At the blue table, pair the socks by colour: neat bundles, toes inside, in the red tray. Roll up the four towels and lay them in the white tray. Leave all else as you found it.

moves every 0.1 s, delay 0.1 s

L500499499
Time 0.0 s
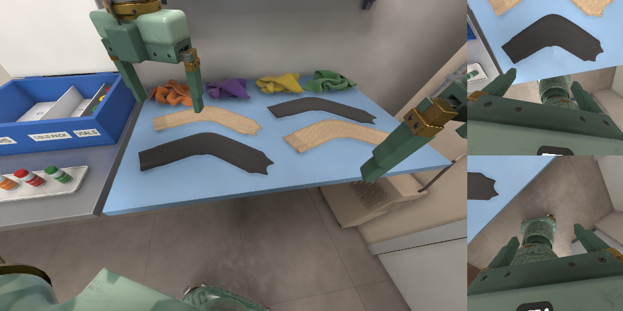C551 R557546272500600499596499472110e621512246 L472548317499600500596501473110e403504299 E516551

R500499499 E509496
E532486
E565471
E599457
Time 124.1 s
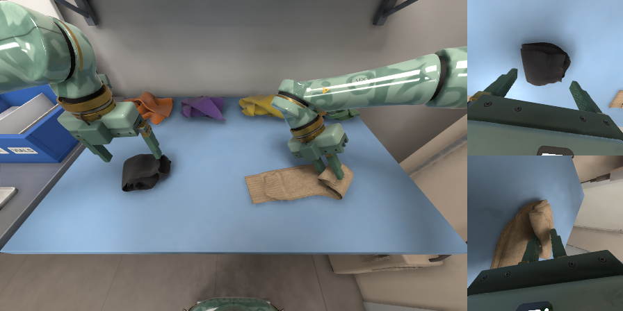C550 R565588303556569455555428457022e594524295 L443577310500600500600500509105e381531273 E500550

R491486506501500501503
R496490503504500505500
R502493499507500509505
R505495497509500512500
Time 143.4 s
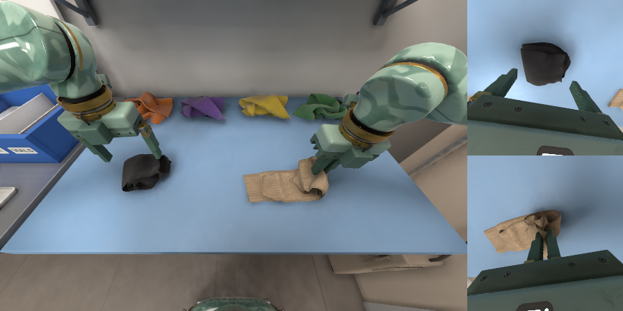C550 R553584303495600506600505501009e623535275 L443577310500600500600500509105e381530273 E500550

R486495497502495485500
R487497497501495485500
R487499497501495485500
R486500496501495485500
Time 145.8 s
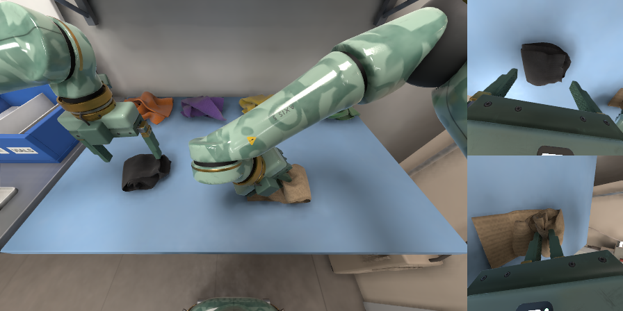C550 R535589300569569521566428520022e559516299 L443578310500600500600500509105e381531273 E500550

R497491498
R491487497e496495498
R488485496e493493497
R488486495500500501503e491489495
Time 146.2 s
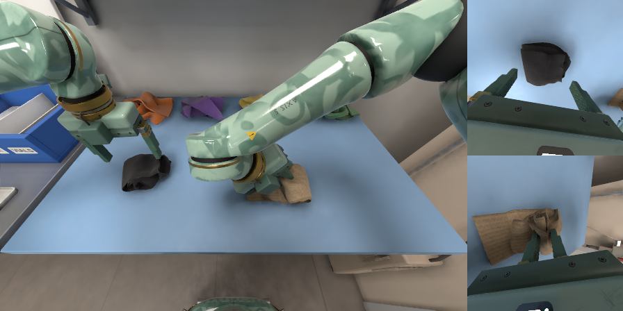C550 R534586300569569521566428520023e559514298 L443578310500600500600500509105e381531273 E500550

R491491497499501506500
R494496498497502511504
R497498499496503513500
R496498498496504514504
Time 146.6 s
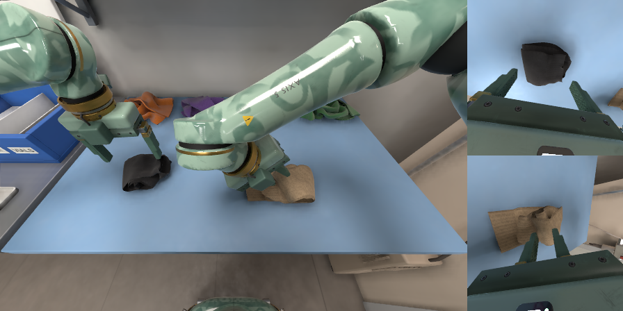C550 R530582299563575519572434520029e560512298 L443578310500600500600500509105e381531273 E500550

R495498498496504514500
R496498499497503514503
R496498499497503514500
R495498498496503514503
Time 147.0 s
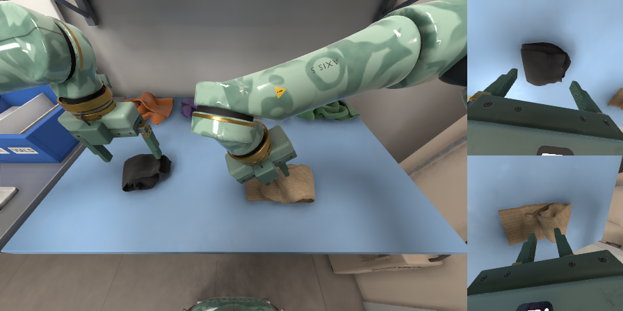C550 R528581298547587511585451519036e571516299 L443578310500600500600500509105e381531273 E500550

R495501498497502513500
R495505498497501512500
R494507499497500512500
R494506499498500513505e519523500
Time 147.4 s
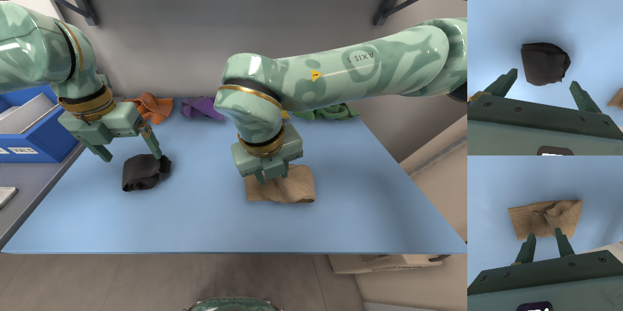C550 R526582298530595506593469518039e581522299 L443578310500600500600500509105e381531273 E500550

R495506498498500513500
R495506498498500512500
hold
R499501499499500502500
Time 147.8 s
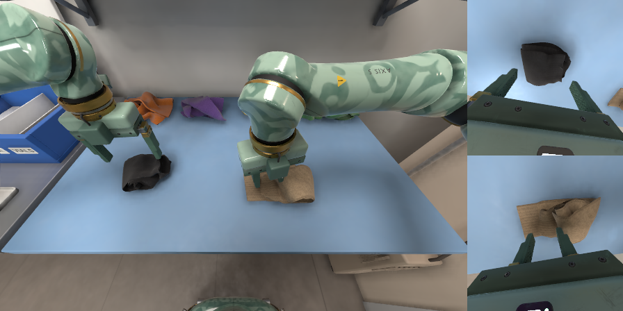C550 R523585297512599502597488519044e588531299 L443578310500600500600500509105e381531273 E500550

hold
R500499500
R499500500500501500496
R492508501500503502500
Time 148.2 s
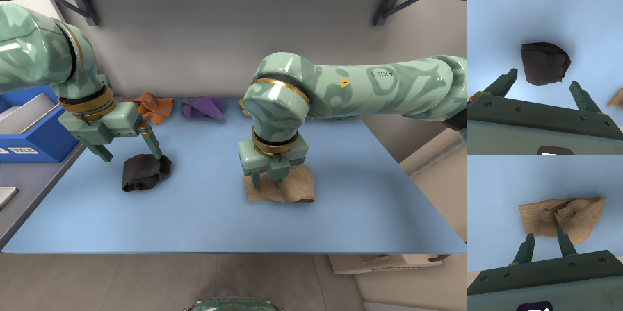C550 R523585297510599502598490519044e589532299 L443578310500600500600500509105e381531273 E500550

R485516503500505503493
R481519504500505503500
R482518504500505503500
R489511502
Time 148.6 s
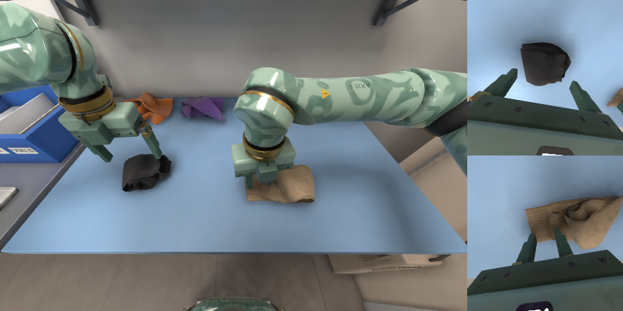C550 R517591298507600501599493514036e585537300 L443578310500600500600500509105e381531273 E500550

hold
hold
hold
R500501499
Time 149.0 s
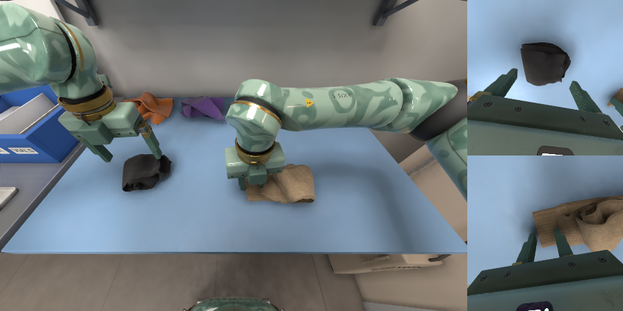C550 R515594299506600500599494511036e583539301 L443578310500600500600500508105e381531273 E500550

R500503499
R500505499
R500505500
R500505500501501501500
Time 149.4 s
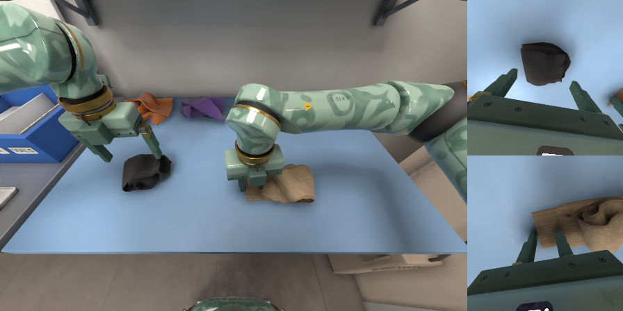C550 R515595299506600500599494511036e583540301 L443578310500600500600500509105e381531273 E500550

R500506499
R501506499
R500499499
hold
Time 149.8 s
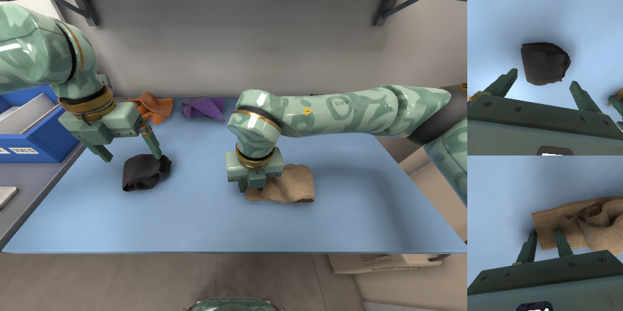C550 R515597299505600502599495510036e584541301 L443578310500600500600500509105e381531273 E500550

hold
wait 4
R500501500
R501501500500500500495
R502501500
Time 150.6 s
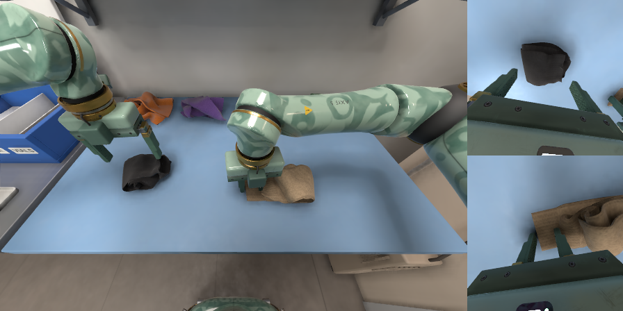C550 R515596299505600501599495510036e584541301 L443578310500600500600500509105e381531273 E500550

R503501500500500499491
R503501500
R503502500500500499494
R504502500500500499500
